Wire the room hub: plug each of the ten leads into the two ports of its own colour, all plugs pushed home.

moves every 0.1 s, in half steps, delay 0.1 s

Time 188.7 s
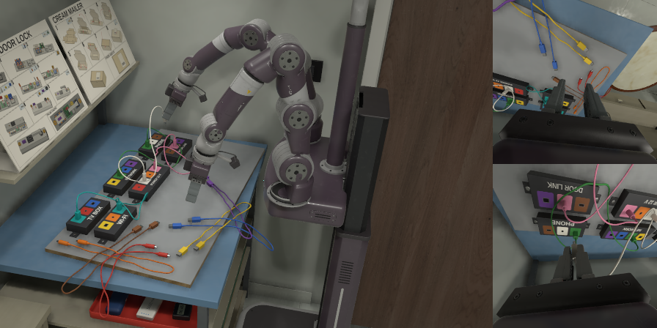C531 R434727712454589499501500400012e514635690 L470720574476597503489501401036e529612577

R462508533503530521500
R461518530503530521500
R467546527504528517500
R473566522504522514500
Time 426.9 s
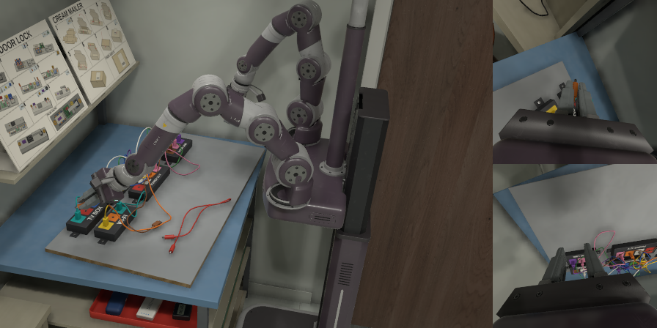C531 R495720700476597507472500404036e551613674 L392728570425566508457443569011e482639570

L526498506528476492500
L523498507528476492500
L523498507526478494500
L525496508526478494500
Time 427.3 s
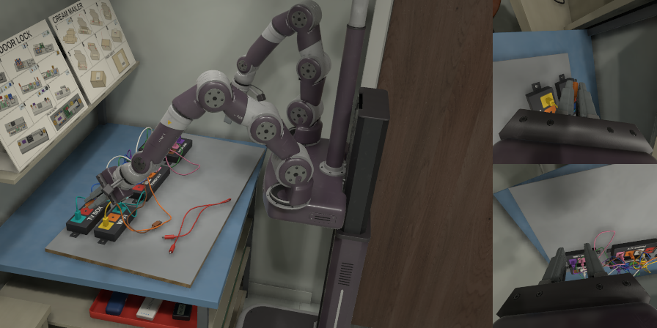C531 R495720700476597507472500404036e551613674 L398728572427568509443433547011e485636571

L523496509526476494500
L521498510526476494500
L521498510528476492500
L519498511528476492500
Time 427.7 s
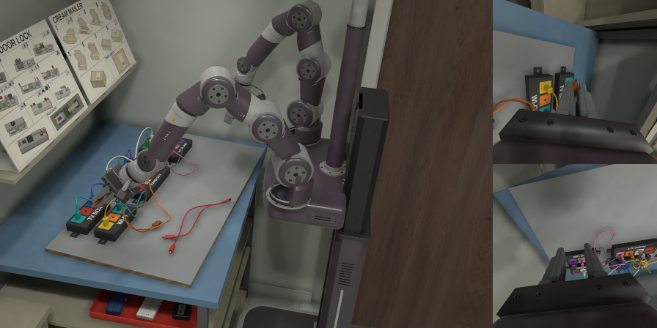C531 R495720700476597507472500404036e551613674 L402728574429570510433429521011e487634571

L519498511526476494500
L519496511525478492500
L520496514525478492500
L520498514525476492500
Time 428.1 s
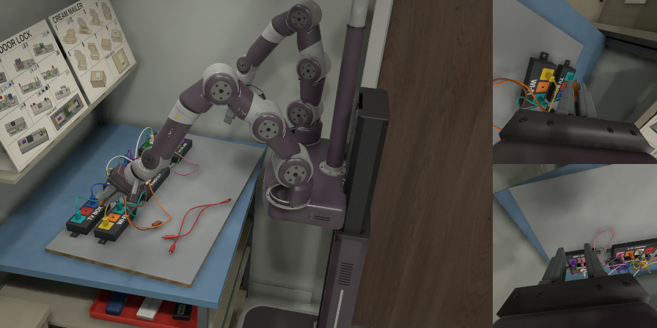C531 R495720700476597507472500404036e551613674 L406727576431572512428431494011e489631572

L517498514525474492500
L517498514526474491500
L515498516526476491500
L515498516525476492500
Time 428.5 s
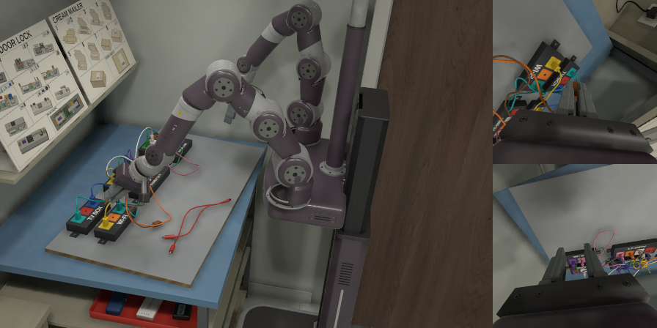C531 R495720700476597507472500404036e550613674 L410727579433573513427440466011e490630573

L515498516525476492500
L514496514525474492500
L513496516525474492500
L513496519523474491500
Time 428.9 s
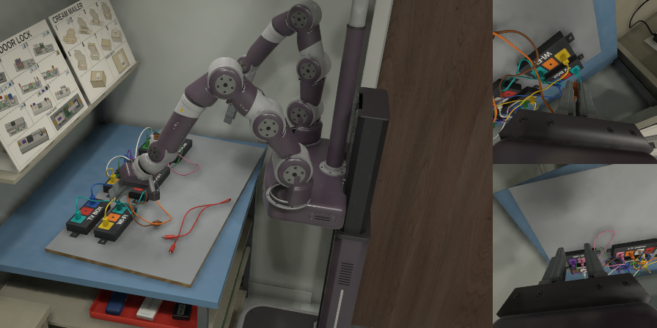C531 R495720700476597507472500404036e551613674 L412727582435575514433453442011e492628575

L514498517525474489500
L514498517523476491500
L513498519523474491500
L513502519523474491500
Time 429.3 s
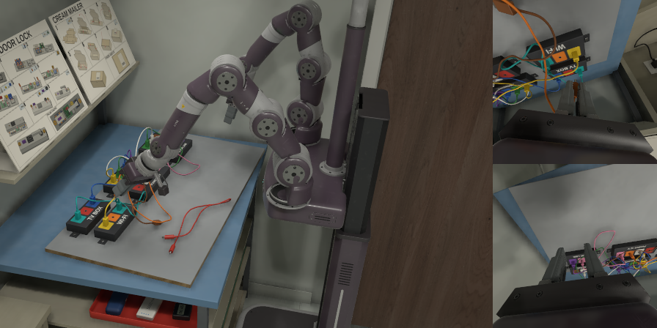C531 R495720700476597507472500404036e550613674 L415727586438577515444470423011e493627577

L515518516523474491500
L515536513523474491500
L518544513523474491500
L518544510522476493500
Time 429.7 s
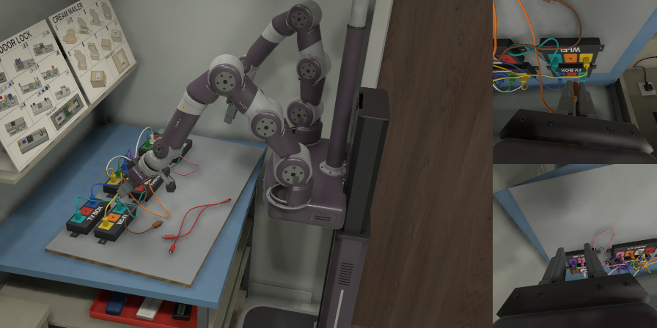C531 R495720700476597507472500404036e550613674 L418731590440578517460489409011e491629578

L513546506512484495500
L507544501
L504528498
L501510498
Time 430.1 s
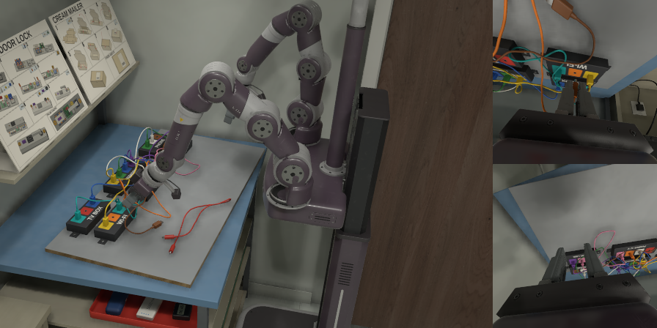C531 R495720700476597507472500404036e551613674 L420742592441579517471500404011e485634579

hold
hold
hold
hold
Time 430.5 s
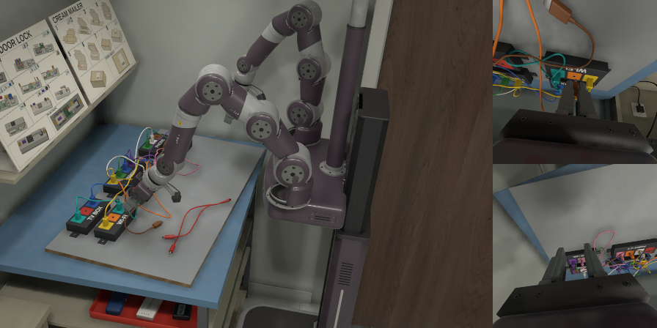C531 R495720700476597507472500404036e551613674 L420743592441579517471499404011e484635579

L495508503
L488518505
L482522506
L475520508502500501500
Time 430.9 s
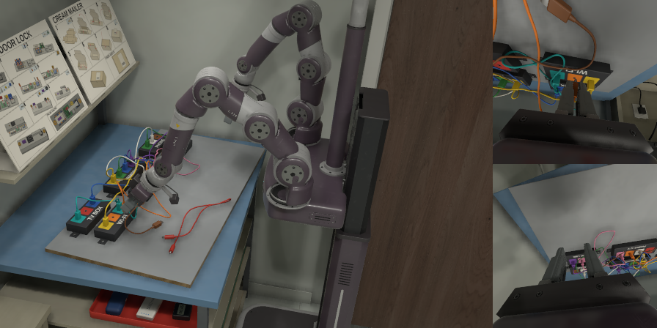C531 R495720700476597507472500404036e550613674 L418746592441579517471499404011e482638580

L474518509
L474514509
L475510508
L479506506
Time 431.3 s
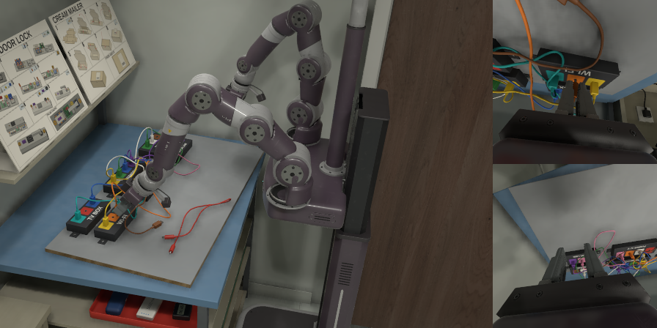C531 R495720700476597507472500404036e551613674 L411750594441579518471500404011e478643581

L488504505
L496504502
L500504500
L503506500
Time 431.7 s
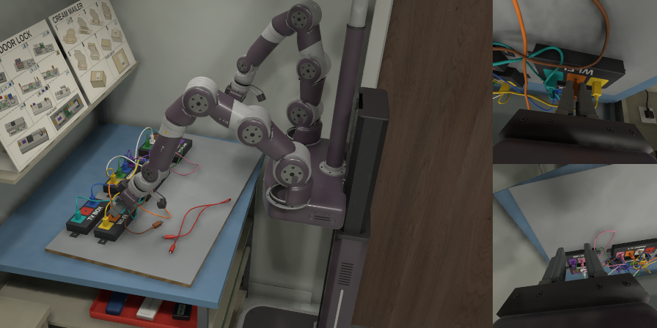C531 R495720700476597507472500404036e551613674 L408752595441579518471500404011e476645581

L503508500
L503508500
hold
hold
L503512500500500497500
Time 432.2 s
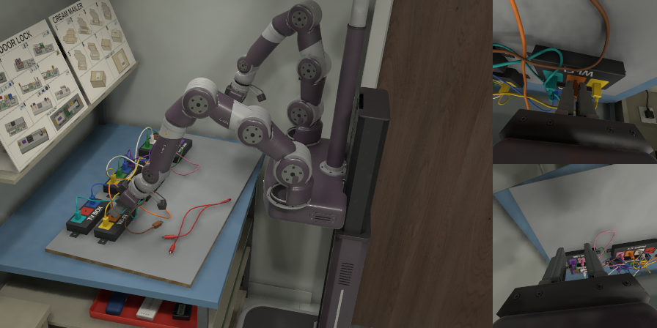C531 R495720700476597507472500404036e550613674 L408752595440578518471500404011e475646581

L504518501
L508528499500500494500
L511538499498500490500
L514542499
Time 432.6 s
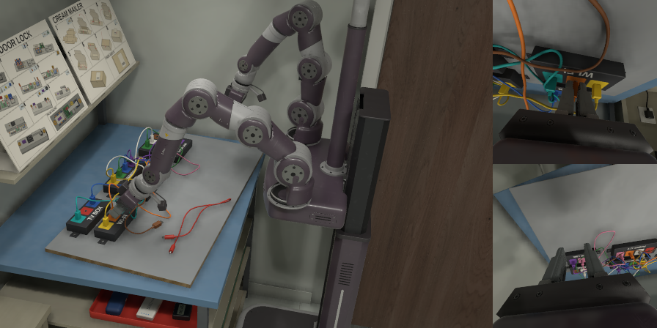C531 R496720700476597507472500404036e550613674 L408753595440578518471500404011e475647581

L517538499
L517536499499500489500
L514530499
L511522499498502490500
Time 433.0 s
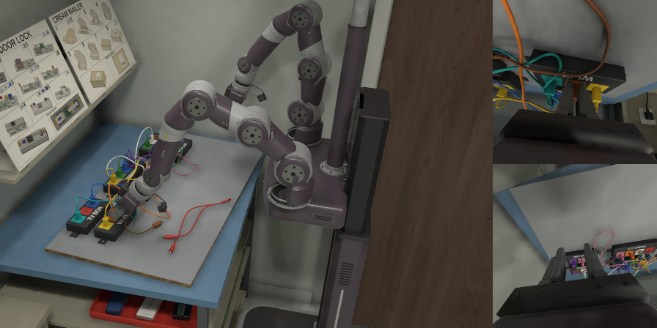C531 R496720700476597507472500404036e550613674 L408755595440578518472500404011e474648582

L508514499498502493500
L508512499
L508510499500500494500
hold
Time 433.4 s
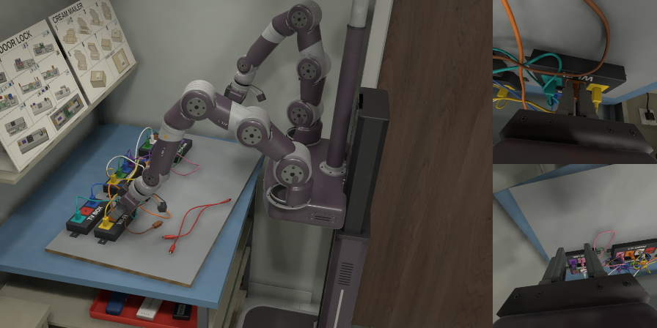C531 R495720700476597507472500404036e550613674 L408755595440578518471500404011e474648581

hold
L506504500500500497510
L503498500500500500500
L510488498
L515478495500500500500
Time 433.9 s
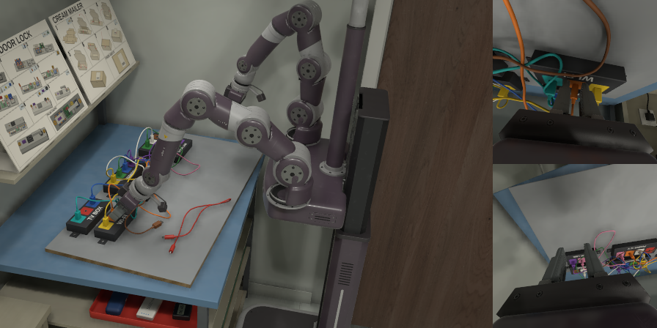C531 R495720700476597507472500404036e551613674 L409755595440578518471500404021e474648581

L521472494
L521472494
L521474494
L518478494500500500503
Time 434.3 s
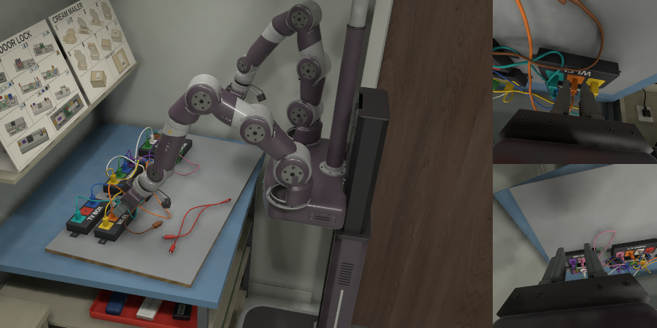C531 R495720700476597507472500404036e551613674 L412750594440578518471500404021e478643581

L511486496
hold
L503496500
hold
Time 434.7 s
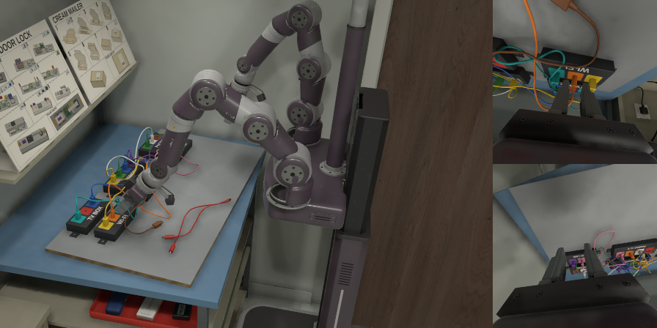C531 R495720700476597507472500404036e551613674 L415747593440578518471500404024e480640580

hold
hold
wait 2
L501454498500500500512
L501414498501498498500
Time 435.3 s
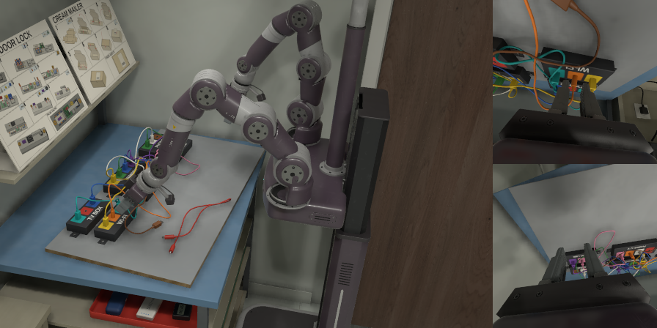C531 R495720700476597507472500404036e551613674 L415746593440578518471500404024e481639580

L509432489502490494500
L513472479501480490500
L511496475500476487500
L512502476502476486500
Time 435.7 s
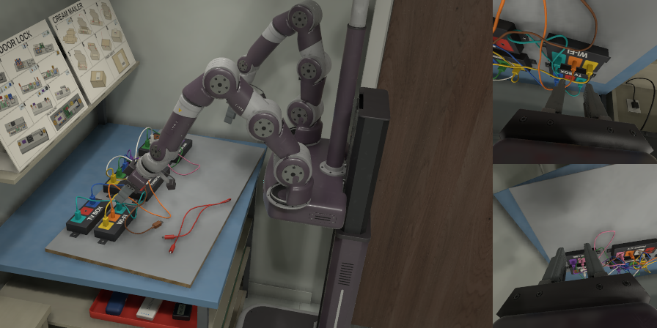C531 R495720700476597507472500404036e551613674 L416734591442580514479502402036e489631580

L515504479502476486500
L517504480500478487500
L517504483502478486500
L517504486504476485500
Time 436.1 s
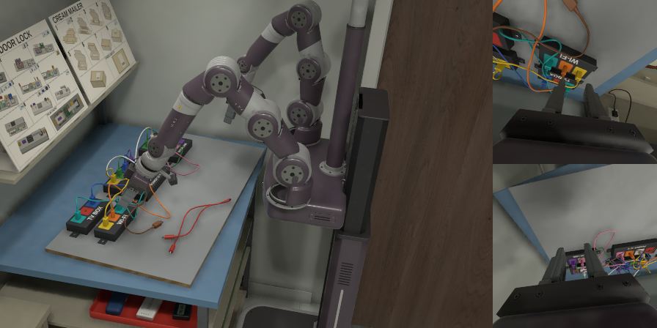C531 R495720700476597507472500404036e551613674 L419735586449586505497504400036e490630580

L519506490504478485500
L519504490504478485500
L519504493506478484500
L521504494506478484500
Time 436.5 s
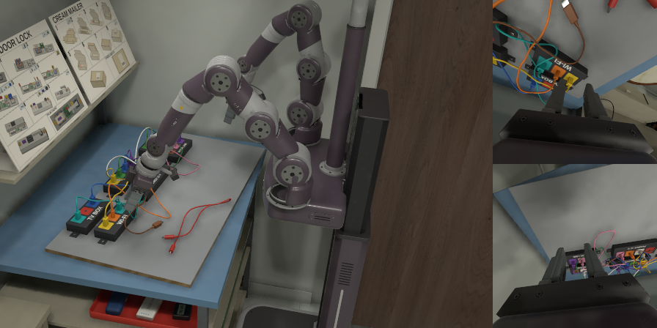C531 R495720700476597507472500404036e550613674 L422736583458591500515507401036e489629580

L521504497504478485500
L520504498504478485500
L520504501506478484500
L520504504506480484500
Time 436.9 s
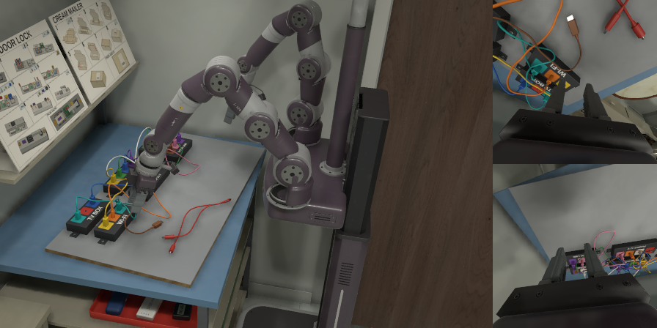C531 R495720700476597507472500404036e551613674 L427738583470595497533508406036e489630580

L520502507507480485500
L521502510507480485500
L521502510509480484500
L521500513509480484500
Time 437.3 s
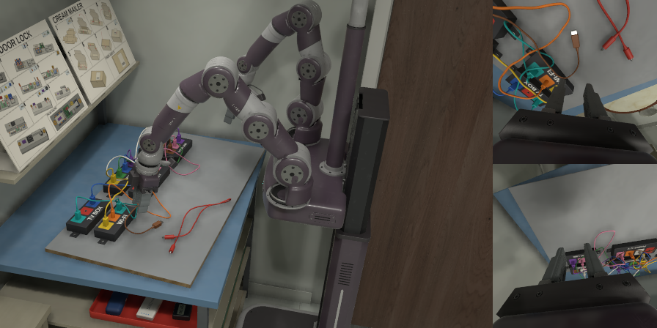C531 R495720700476597507472500404036e551613674 L431739584482598498548508413036e488631581

L521500515509480484500
L521500518509482484500
L523498519510482482500
L522496521510482482500
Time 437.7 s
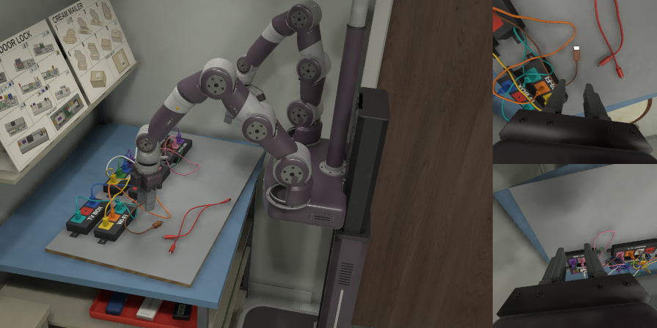C531 R495720700476597507472500404036e551613674 L435739588494600503562506422036e487632581

L522496524510482482500
L523498525511482483500
L524500528511484483500
L522510527511486483500
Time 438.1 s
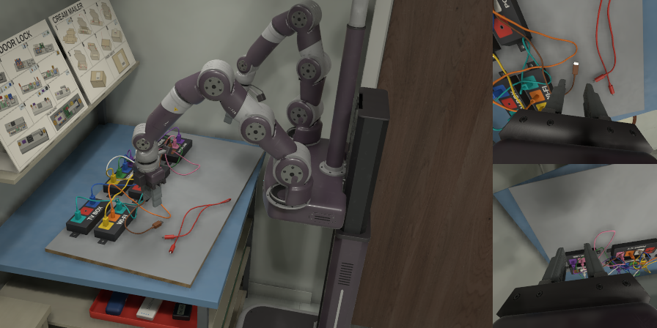C531 R495720700476597507472500404036e551613674 L440739593507599511573503432036e485633581

L515546516506490490500
L506578505503496497500
L503576500
L501556498
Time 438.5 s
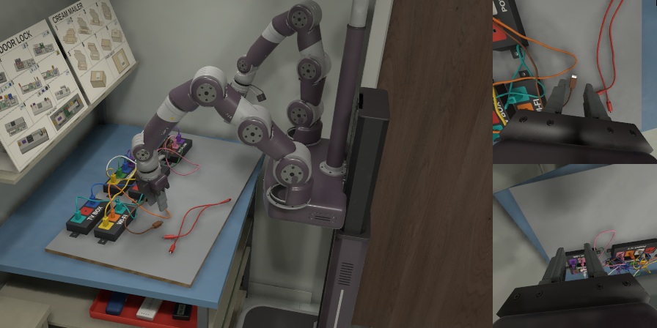C531 R495720700476597507472500404036e551613674 L443748597514598517578500437036e479640582

L501528498
L503508500
hold
L501498498
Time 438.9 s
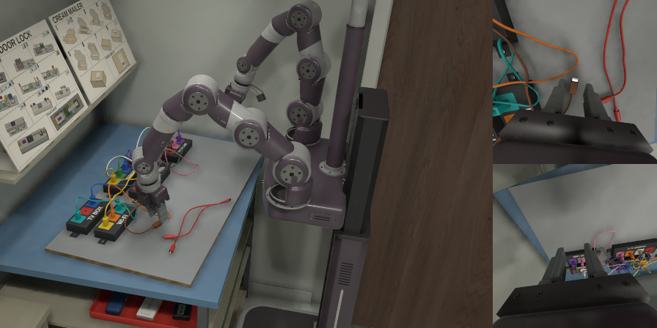C531 R495720700476597507472500404036e551613674 L443756597514598517578500437036e476644582

hold
hold
hold
hold
L506508508497502503489
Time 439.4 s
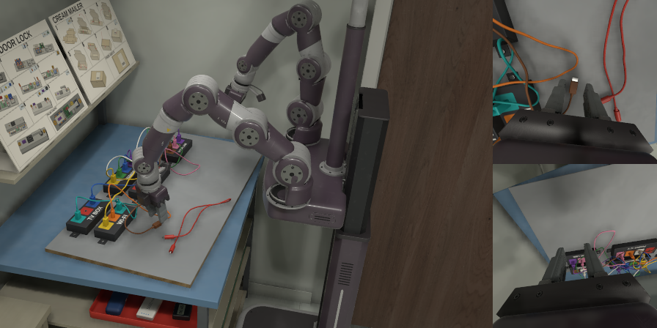C531 R495720700476597507472500404036e551613674 L443756597513598517578500437036e476644582

L511518515495502503500
L511524515495500503500
L508526509497500503500
L506520502
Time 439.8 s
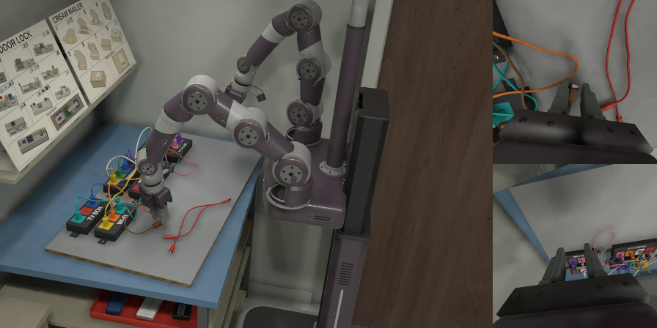C531 R495720700476597507472500404036e551613674 L444761600511598514577500437025e475646585

L503510500
hold
hold
L503498500500500500475
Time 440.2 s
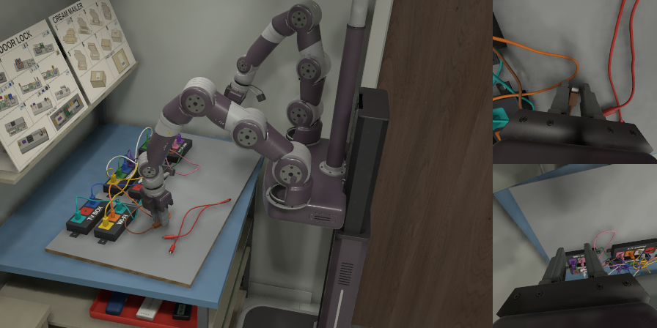C531 R495720700476597507472500404036e551613674 L444763600511598514577500437025e474648586

hold
hold
hold
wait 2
L501478498500500500505
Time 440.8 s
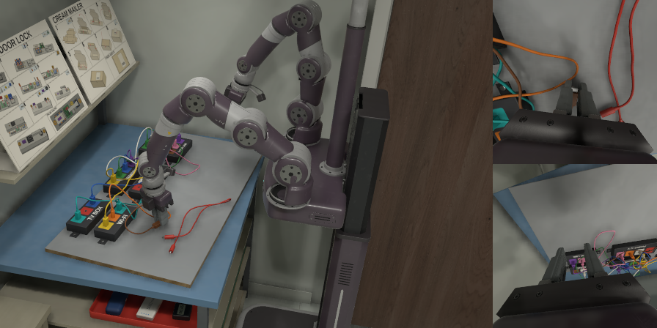C531 R495720700476597507472500404036e551613674 L445763600511598514577500437014e474648586

L501454498
L503424500499504502500
L504406501499510502500
L509414502497520500500
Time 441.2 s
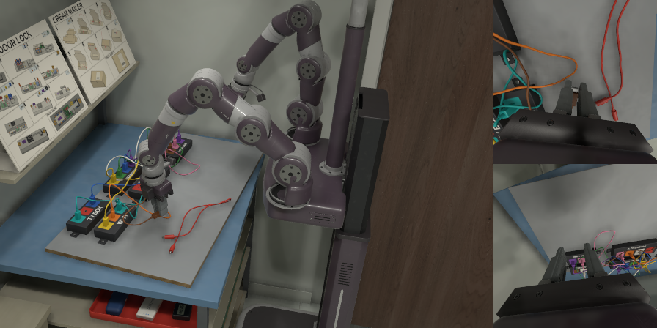C531 R495720700476597507472500404036e551613674 L445751600510599513576501435015e479641585

L510436503497530500500
L509464505497536500500
L509486505497538503500
L510496503497538503500
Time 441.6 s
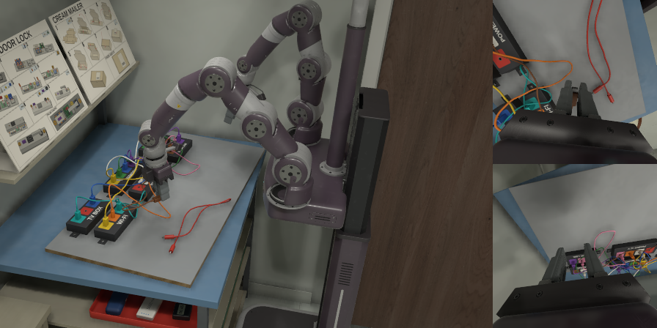C531 R495720700476597507472500404036e550613674 L446739601512599508559500419015e486633586

L513498503497536503500
L513498503499536504500
L510498503499536504500
L510500503499536504500
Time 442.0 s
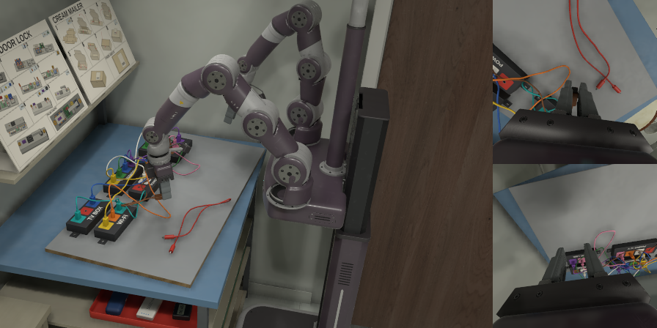C531 R495720700476597507472500404036e551613674 L448739601510599504534500406015e488632588

L510500503499538504500
L510498503499538504500
L510496503500536503500
L510498506500536503500
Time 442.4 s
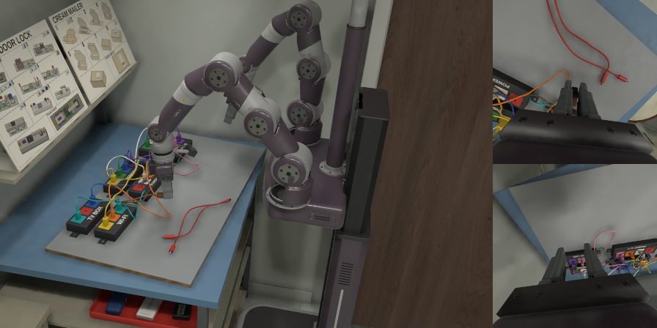C531 R495720700476597507472500404036e551613674 L450739602508600500506500400015e490631590

R501498496500502497500 L510498506499536504500
R495500478498514493500 L510498503500536506500
R489500457495524488500 L510498503502536504500
R487500447493528486500 L509498505502536504500
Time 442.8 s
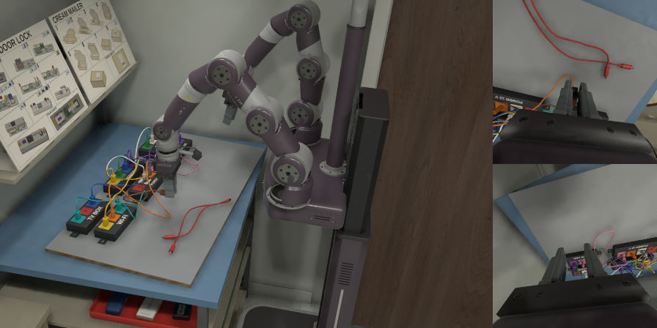C531 R494721697481598507465500406036e550613674 L452739604504600499478500403015e492629591

R487500444492530485500 L509498505502536504500
R487500444490532487500 L509498505502536504500
R487500444490532487500 L512498505503536503500
R487498444488530487500 L512498505503536503500
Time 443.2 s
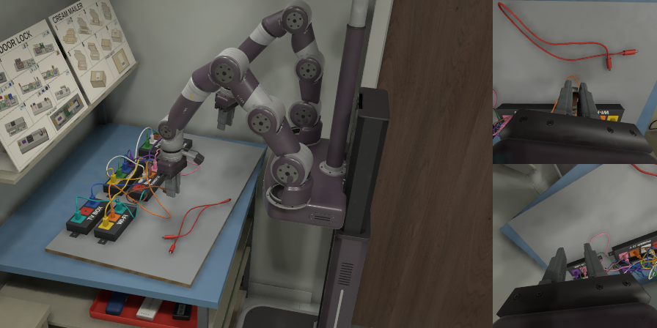C531 R491721685493600505445501417036e544614673 L454739605501600499451500413015e494628592

R487498444486528488500 L510498506502536504500
R485500443486530488500 L510498506502538504500
R485500443486530488500 L510498506503536503500
R485498443483530489500 L512498508506536502500
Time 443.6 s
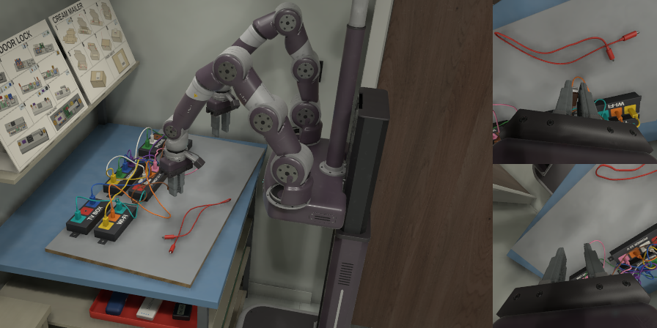C531 R488721673504600498427501431036e537615671 L456739606499600501429500430015e496627592

R485498443482530490500 L513498509509536505500
R484498442484530491500 L517498511512534508500e507488495
R484498442484530491500 L520498514513532509500e508488494
R483498443482530493500 L520498517516532509500e508490491
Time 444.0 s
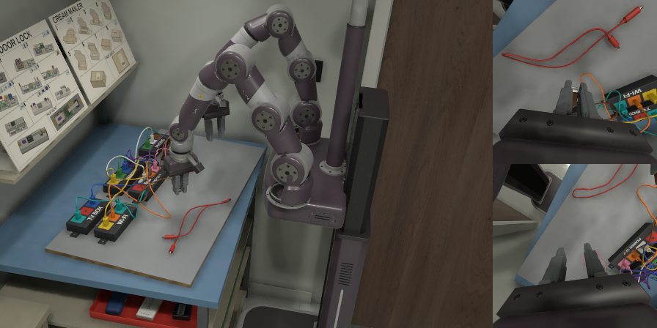C531 R484721661510598486414501450036e531617669 L459739609495600509413500452015e498625591

R483498443483530496500 L523496519520530507500e509494487
R483498443483530496500 L526496519522528508500e507494485
R481496442481532494500 L527496521525528508500e504498485
R481496442480532496500 L524494521526528506500e499500486
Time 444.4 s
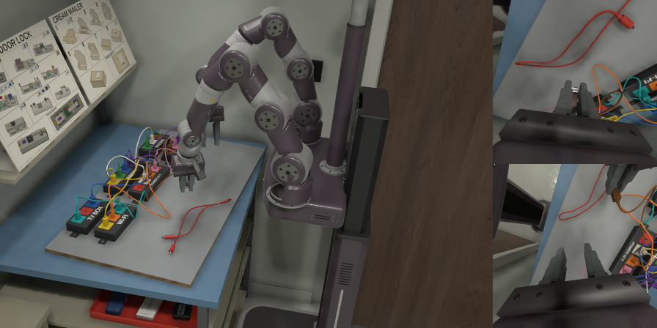C531 R480721649509596472404501471036e526618668 L464739613493597525404500472015e500623589

R478498442480530499500 L526496522526528504500
R478502442482530500500 L526496522526528504500
R480506441482530500500 L527494521526526504500
R484518447486524501500 L524494518521522503500
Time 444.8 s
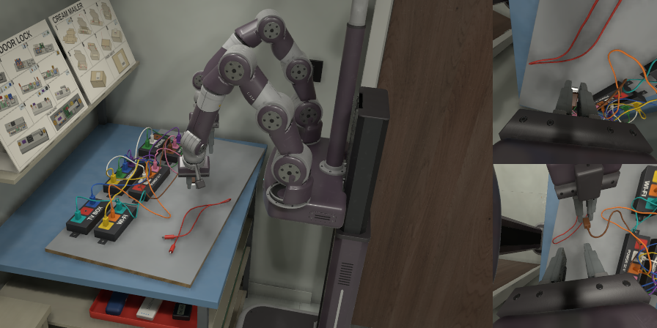C531 R475721636503591459400501494036e523620666 L469738618497590544400500493015e499623586

R491526458490514502500 L518496513517516501500
R494518476494508500500 L512498508510510501500
R498506493 L506498502503504500500
hold
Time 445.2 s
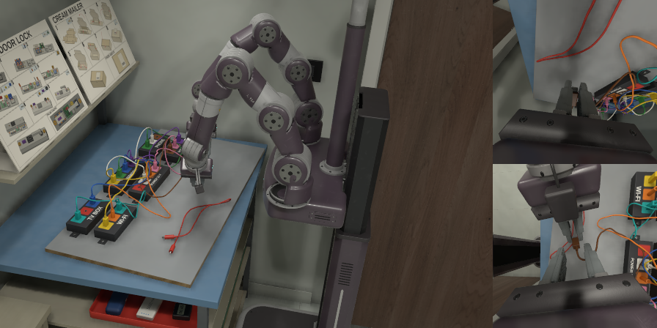C531 R473726628500589454400501503036e520623663 L472738620501585553400500503015e498625584

R503498500499500502500
hold
hold
R501516498513498500491 L502498501500500500490
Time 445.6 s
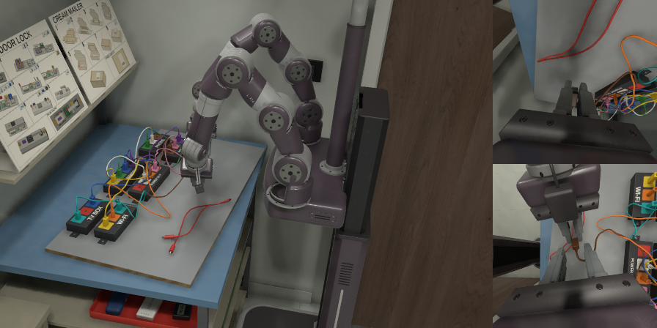C531 R473726628499588453400501504036e519623663 L472738620502585553400500503015e497625584

R501534496525496498500
R501540490527496499500
R501538490520496501500
R501526493510498501500
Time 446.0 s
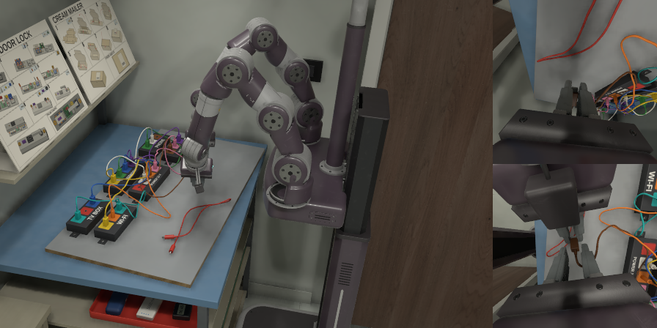C531 R473733627501595468400501501027e517625658 L472738620502585553400500503014e498625584

R503512497
hold
hold
hold
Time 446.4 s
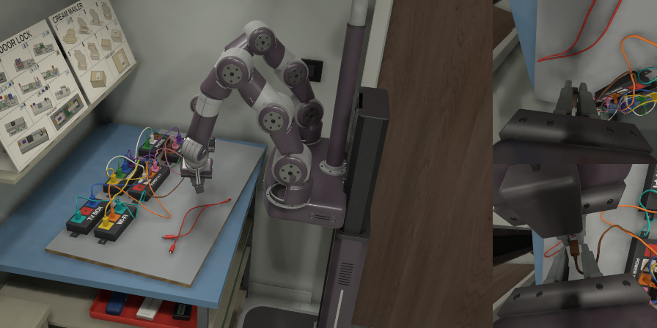C531 R473736626501596471400501500027e515627656 L472738620502585553400500503014e497625584

R502498501500500500473
hold
hold
hold
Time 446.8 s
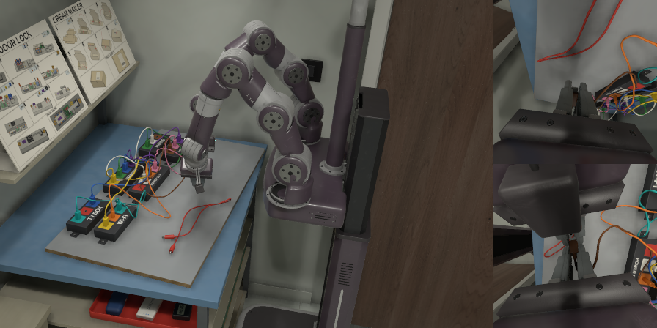C531 R473736626501596470400501500015e515627656 L472738620502585553400500503014e497625584

hold
hold
R503498500500500500505 L503500500500500500514
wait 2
L502498501
L501492493
